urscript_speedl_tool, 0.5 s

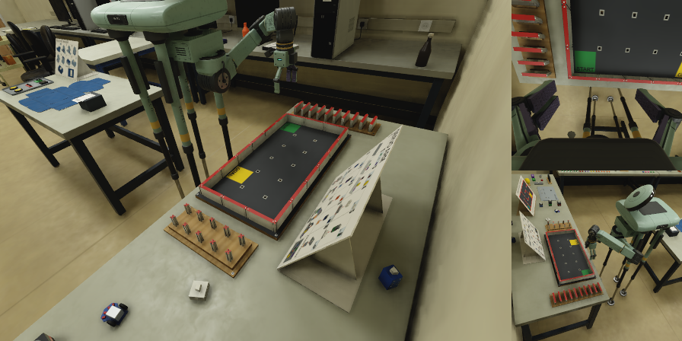R 92 395 1011, 0 100 0, -53 0 -85, 120. Base. Camera 1382, -5 64 77, 100 7 0

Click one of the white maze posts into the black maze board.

speedl(in_tool([0.000, 0.000, 0.000, 0.00, 0.00, 0.00]), a=5)
rq_move(0)
set_base([0.048, -0.086, -0.100])
